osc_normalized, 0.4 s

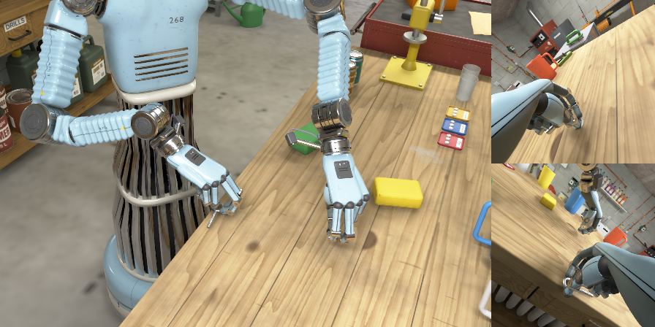R 505 -13 17, 0 1 -100, 80 59 1, 23, tips 16 70 127, 26 109 127, 7 110 128, -10 64 61, -21 62 54. L 708 172 46, -5 1 -100, -97 25 5, 5, tips 16 -78 126, 26 -98 128, 6 -100 127, -9 -64 58, -22 -63 51. Camera 1307 -371 806, -70 37 -61, 44 90 4

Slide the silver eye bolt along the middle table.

[-0.004, -0.005, 0.000, -0.005, 0.011, -0.057, 0.50, 0.002, -0.031, -0.005, 0.002, 0.035, 0.001, 0.001, 0.045, 0.006, 0.000, 0.000, 0.000, 0.000, 0.000, 0.000, 0.000, 0.000, 0.000, 0.000, 0.000, 0.000, 1.00, 0.000, 0.000, 0.000, 0.000, 0.000, 0.000, 0.000, 0.000, 0.000, 0.000, 0.000, 0.000, 0.000, 0.000, 0.000]
